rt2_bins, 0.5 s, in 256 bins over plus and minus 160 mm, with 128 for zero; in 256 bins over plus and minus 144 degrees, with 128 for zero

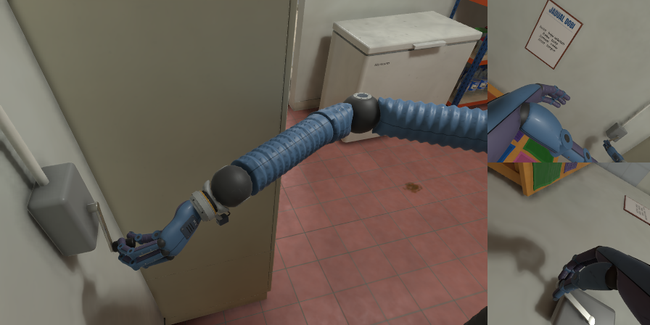R 1042 -375 1124, 91 -31 -29, 33 94 3, 20, tips 15 23 145, 24 55 141, 6 62 143, -10 54 137. L 606 169 1437, 54 -82 -19, -83 -55 3, 116, tips 15 27 139, 23 -111 142, 6 -111 142, -11 -111 137. Camera 905 24 1662, -18 -71 -68, -96 26 -2

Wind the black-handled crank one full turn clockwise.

0 129 175 186 177 127 127 243 128 128 128 128 128 128 128 128 128 128 128 128 128 129 128 128 128 128 0 128 128 128 128 128 128 128 128 128 128 128 128
